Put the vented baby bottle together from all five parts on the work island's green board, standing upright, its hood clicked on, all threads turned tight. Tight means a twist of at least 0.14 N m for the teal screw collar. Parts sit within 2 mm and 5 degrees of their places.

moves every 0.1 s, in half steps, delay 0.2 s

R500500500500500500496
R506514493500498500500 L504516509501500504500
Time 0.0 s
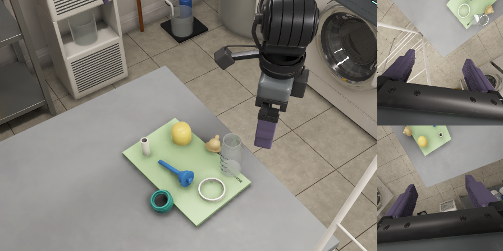C548 R461657491498600496407497462094e520592546 L531657392496600501528500596094e604590424

R512536480498494500490 L511536527503498513500
R521560468498492498500 L520556543504498521500
R527574458498490498494 L523570556505498527500e608548401
R530582453498488498500 L524576562506496530500e603568407
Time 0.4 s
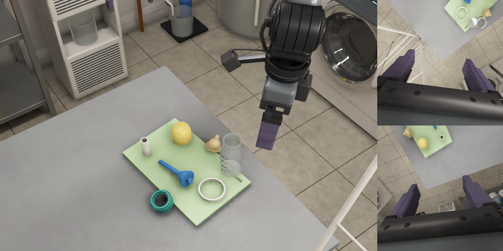C548 R462661489499600496408497460084e518593547 L532661394492600502528500596094e611591417

R532584453498488498494 L524576564506496532500
R532584453496488497500 L524576564506496532500
R530586453496488497493e471550482 L526578564508498532500
R530584453498488498500e475554474 L526578564508498532500
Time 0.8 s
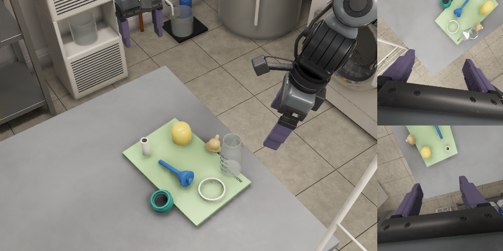C548 R470681478501600495413499451072e513600545 L538679409467594505524503597094e633604398

R530584453498488500494 L524578562508498532500
R530584453496488499500 L520582561508498532500
R532584453496490497494 L515586558507498534500e538594475
R530584453498490498500 L503586554507498536500e531604478
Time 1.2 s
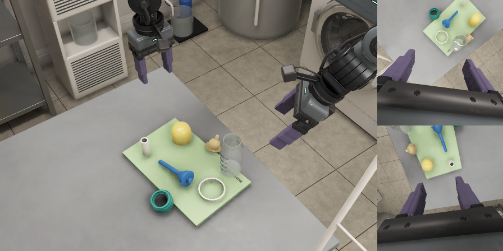C548 R476700467503600493418499443059e508611539 L543696423445583509522503598094e647619389

R530584453498488498494 L496588550509496537500e517598485
R530582453496488497500 L489588543509496537500
R530582455496488497500 L485588536507496536500
R528580455498488500494 L483588531507496536500
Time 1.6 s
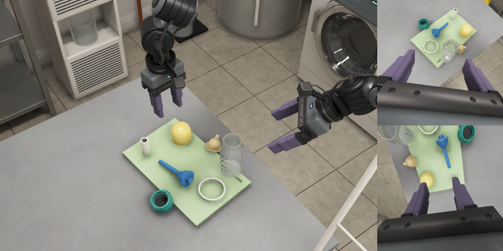C548 R483719456506600493423500436047e508623529 L543715436424564512518502598094e653639384

R528580455498488500500e518570453 L483588531505498536500
R529580457496488497494 L481588531505498536500
R529582457496490497500 L481590533507496538500e434624534
R527574458498490500497 L485580534505496536500e444620544
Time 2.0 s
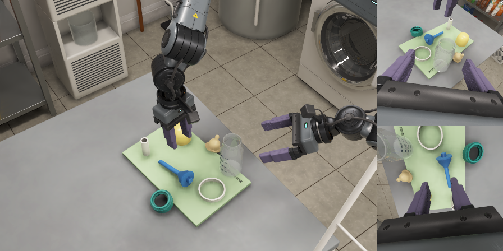C548 R490737446509599492429500429035e511637519 L540733442410542512514501599094e647662384

R521556468498492500500e534558464 L490562529503498527500e472602545
R512534480498496500500e522542480 L494542519500498518500e493572535
R504514491 Le498534518
L500506502500500502500
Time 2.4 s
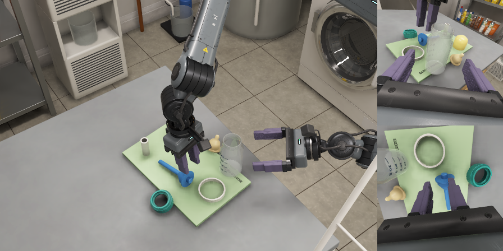C548 R495752438511599491434500425032e518652509 L537749448403520511511500599094e637686392

hold
hold
hold
R502516490505502505500 L480500500e497506504
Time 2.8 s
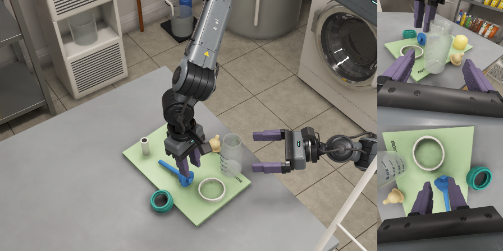C548 R495753438511599491434500425032e520654508 L536750449402518511511500599094e637691395

R504532478510506512497 L460502498500500500495e494514509
R508538479 L452502496
R502538490 L449502498500500500488
R496532499500500502493 L451502502
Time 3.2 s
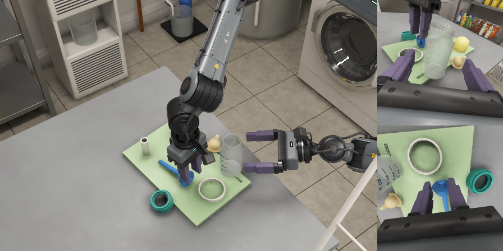C548 R496757435506600495432500426032e527659502 L531750449402518511511500599094e636692396

R500524498 L461504500500500500492
R502514498500500500500 L469504500
L473504503
L483502503
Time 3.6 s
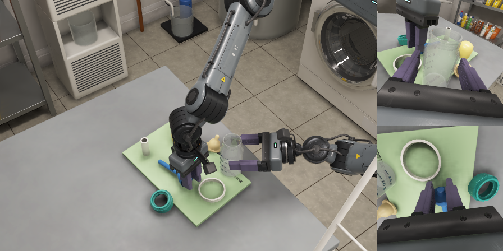C548 R496764434505600495432500426024e532667500 L521751449402517511511500599074e630694398

hold
hold
R500500500500500500476 L502500500500500500460
L500500500500500500460
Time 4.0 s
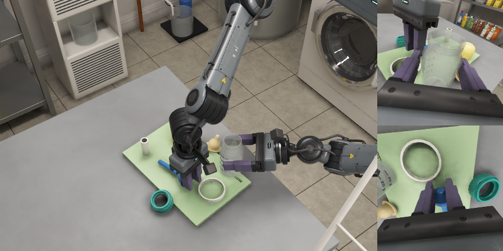C548 R496764434505600495432500426024e533667500 L518751449402517511511500599074e628695399

L500500500500500500460
L500500500
L500500500500500500460
L500500500500500500490
L500500500500500500490
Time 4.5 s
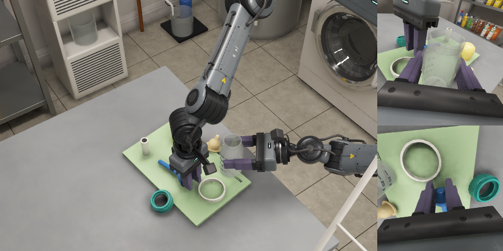C548 R496764434505600495432500426016e533667500 L518751449402517511511500599062e628695399

L500500500500500500490
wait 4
R500476500498502500500
R504454503495504497500
R505444505487510495500
R513444505479514492500
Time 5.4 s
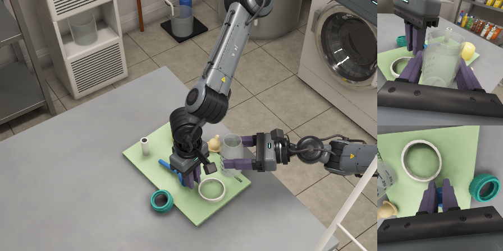C548 R496762434505600495432500427014e531665500 L518751449402517511511500599062e628695399

R518436504473514491500
R520434504469516490500
R519436506470518488500
R517436506470518488500
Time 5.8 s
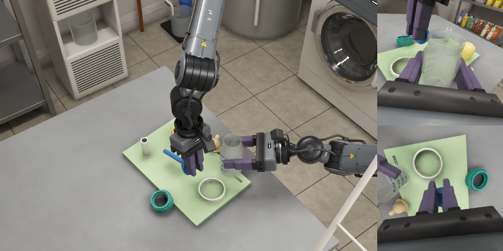C548 R499749435508598479425492434014e511652517 L518751449402517511511500599062e628695399

R517436506470518488500e455504593 L500500500
R517438507469518490500
R517438507469518490500
R517434507470516488500
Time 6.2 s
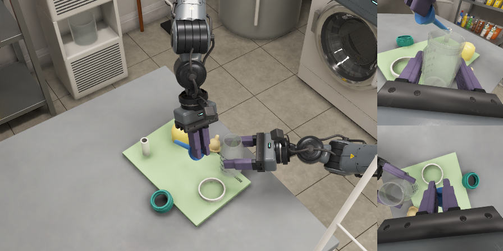C548 R503734436511589456416485448014e499649538 L518751449402517511511500599062e628695399

R515436507470516488500
R515438507469518490500
R515442507469518490500
R515450507471518490500
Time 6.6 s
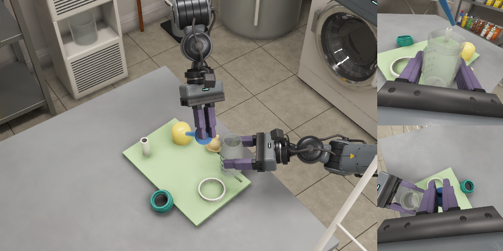C548 R506720438510575435409481464014e494651556 L518751449402517511511500599062e628695399

R514460509469518490500
R514466509469518490500
R514472509469518490500
R514478509469516490500
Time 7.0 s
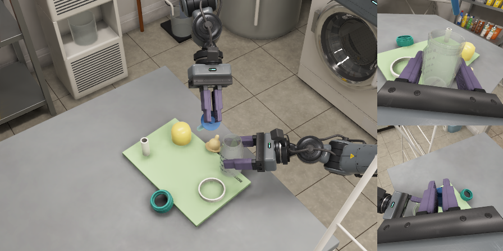C548 R510708440504557418403482482014e493656570 L518751449402517511511500599062e628695399

R514486511469516490500
R512490511469518490500
R512494511469518492500 L492498498
R512500511469518492500e518556514 L481496494
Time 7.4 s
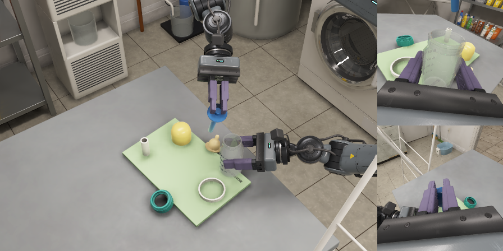C548 R513703442496537407401488499014e495666579 L518751449402517511511500599062e628695399

R512504511471518490500e519556506 L473498492
R512506511473516491500e520558500 L475502491
R509506508483510494500 L485502495
R504504503492504498500 L494502499
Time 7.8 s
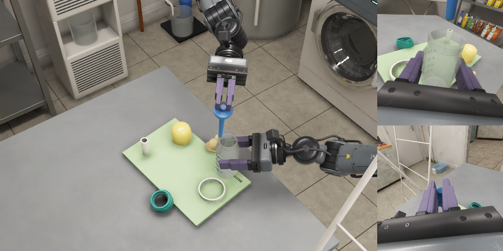C548 R515702444485516402401497515014e498677583 L514751448402517511511500599062e626694399

L498500500
hold
hold
hold
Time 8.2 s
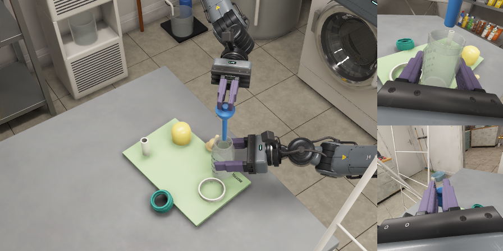C548 R516703446480508402402501520014e500683583 L512751448402517511511500599062e624695400

R500528500
R500558500502500502500
R502578500
R500584500
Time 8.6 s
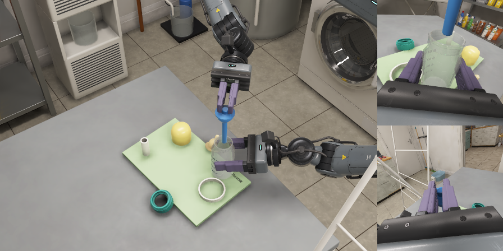C548 R516705446481509402402500519014e501684583 L512751448402517511511500599062e625695400

R500578500
R500568500
R500554500e511520488
R500540502e508512489
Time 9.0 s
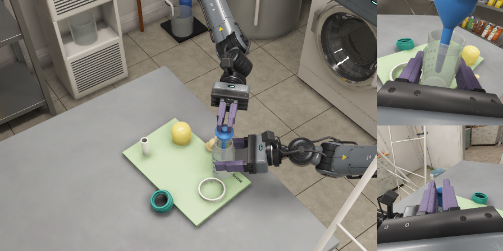C548 R516722445481509402402499519014e505692581 L512751448402517511511500599062e625695400

R500528500
R500520500
R500510500
hold
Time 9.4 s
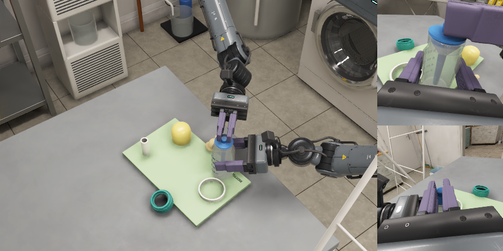C548 R517733446480509402402499520014e507696579 L512751448402517511511500599062e624694400

hold
R500504500500500500513
hold
hold
hold
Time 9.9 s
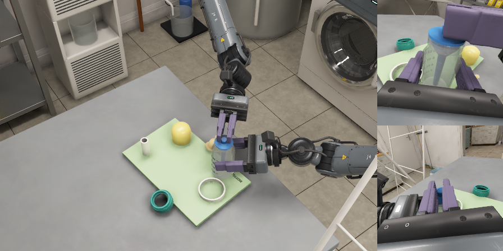C548 R517733446481508402402500519014e508697579 L512751448402517511511500599062e625694400

hold
hold
R502494511
R505480527
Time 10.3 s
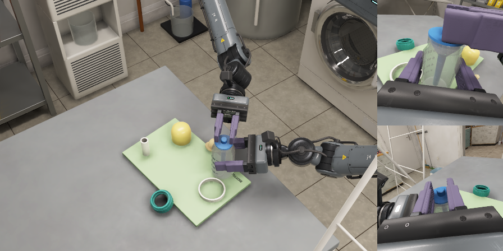C548 R517733445481508402402500519027e508697578 L512751448402517511511500599062e624695400

R503474544508502502505
R502480551518502504500
R498496551527504506506
R494518548533504507500
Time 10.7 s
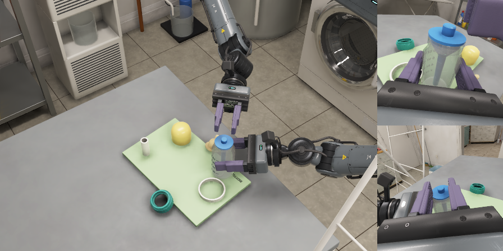C548 R517729453480513403402498520032e507694584 L512751448402517511511500599062e624694400

R495542546535504507507
R495566546535506507500
R493580545535506509507e499494506
R494582548535504507500e498496502
